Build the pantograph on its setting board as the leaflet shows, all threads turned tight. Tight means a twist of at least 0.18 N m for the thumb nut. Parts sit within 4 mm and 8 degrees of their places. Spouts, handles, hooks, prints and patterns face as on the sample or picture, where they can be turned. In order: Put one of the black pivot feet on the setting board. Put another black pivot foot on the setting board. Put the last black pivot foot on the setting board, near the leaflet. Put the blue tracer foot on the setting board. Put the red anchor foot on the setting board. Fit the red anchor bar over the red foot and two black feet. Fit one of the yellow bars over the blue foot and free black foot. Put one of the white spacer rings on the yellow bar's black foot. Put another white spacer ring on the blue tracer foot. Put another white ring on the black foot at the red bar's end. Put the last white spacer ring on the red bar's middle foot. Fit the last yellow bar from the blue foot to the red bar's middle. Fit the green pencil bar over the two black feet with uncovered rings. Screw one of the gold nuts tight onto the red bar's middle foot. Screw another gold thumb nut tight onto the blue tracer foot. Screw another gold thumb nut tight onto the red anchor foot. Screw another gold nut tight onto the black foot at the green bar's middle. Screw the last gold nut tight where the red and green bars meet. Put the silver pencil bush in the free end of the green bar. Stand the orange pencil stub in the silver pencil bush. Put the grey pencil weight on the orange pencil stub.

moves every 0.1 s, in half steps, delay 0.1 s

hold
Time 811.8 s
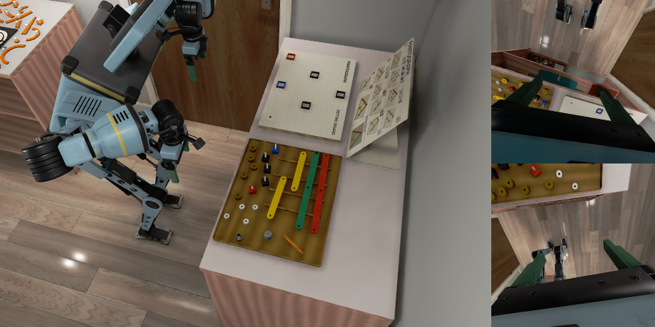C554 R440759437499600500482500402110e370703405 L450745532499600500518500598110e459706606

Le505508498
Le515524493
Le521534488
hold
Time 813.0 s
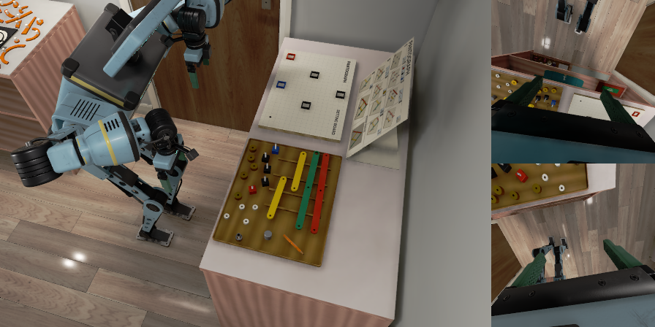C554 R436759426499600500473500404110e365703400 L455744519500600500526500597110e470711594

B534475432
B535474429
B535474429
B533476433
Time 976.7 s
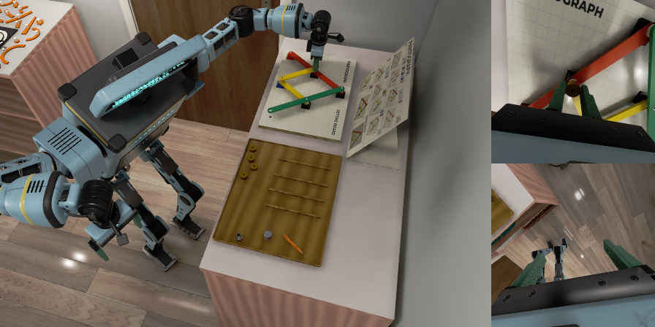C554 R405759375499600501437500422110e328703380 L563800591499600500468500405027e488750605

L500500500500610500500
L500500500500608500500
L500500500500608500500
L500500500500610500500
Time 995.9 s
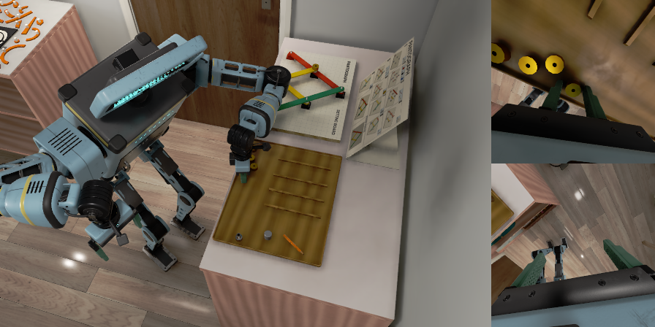C554 R405759375499600501437500422110e328704379 L487813463500600501500501400040e518765533

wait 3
L500500500500500500495
hold
hold
L500470500500498500504
L501442503500494500500
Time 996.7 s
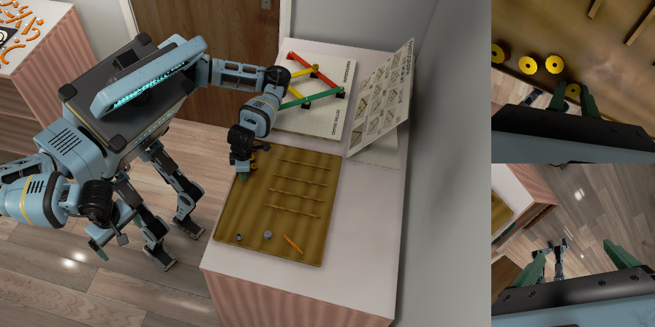C554 R405759375499600501437500422110e328704379 L487813463500600501500501400027e518765533

L508424520500480500500
L516424544500468500500e507456541
L523438566500464500500e506462572
L530458583500462500500e498474589
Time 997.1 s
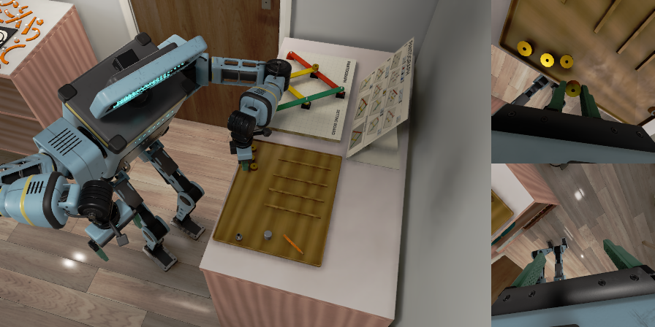C554 R405759375499600501437500422110e328704379 L489798468500600501514501401027e520758537

L534474591500462500500e491484603
L532486594502462501500e483492607
L532492594502462501500e474492614
L534498595502462501500
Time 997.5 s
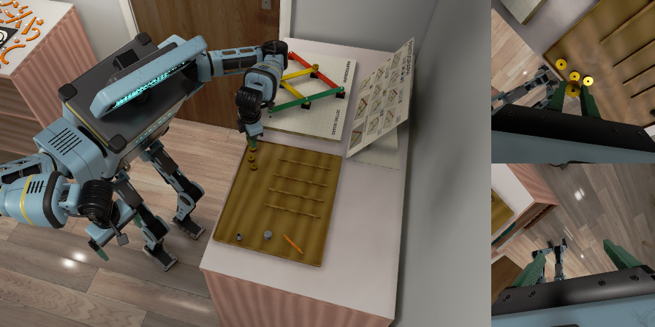C554 R405759375500600501437500422110e328704379 L495792487500600500542501409027e518754558

L534500595500462500500
L534500595500462500500
L537498594500462500500
L534500595502462501500
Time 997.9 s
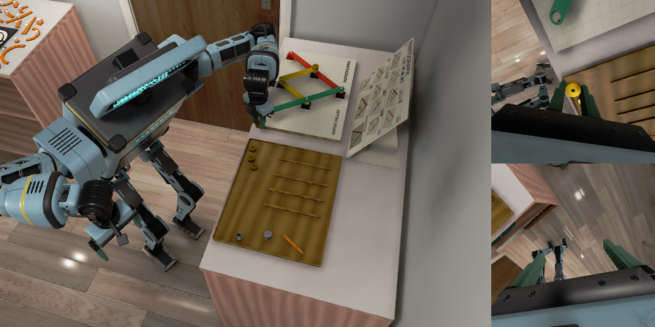C554 R405759375500600501437500422110e328703379 L503791508499600500566501425027e508752583

L534500595502462501500
L534500595500462500500
L536500596500462500500
L535498598501462498500e424494558
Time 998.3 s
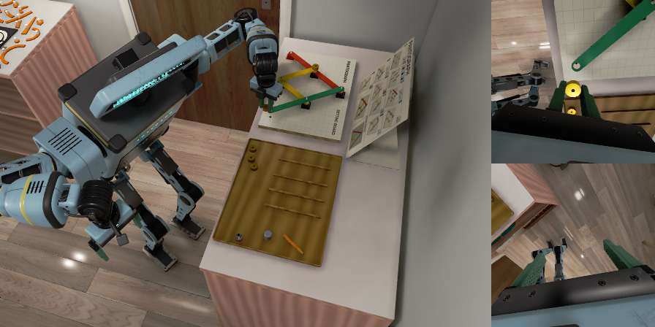C554 R405759375500600501437500422110e328703379 L510792529499600500585501447027e491749602

L534498595501462498500e428494547
L534500595500462500500e433490538
L535502593502464501500e442492530
L534502595501462498500e447496524
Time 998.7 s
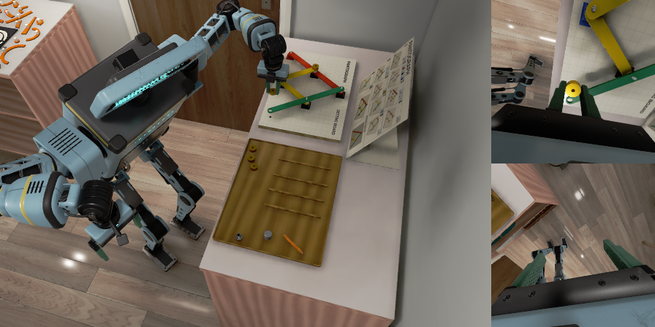C554 R405759375500600501437500422110e328704379 L517791550499600500596501474027e475746613

L534506595500462500500
L532510590500464500500
L525516573502470501500
L519518549503478499500
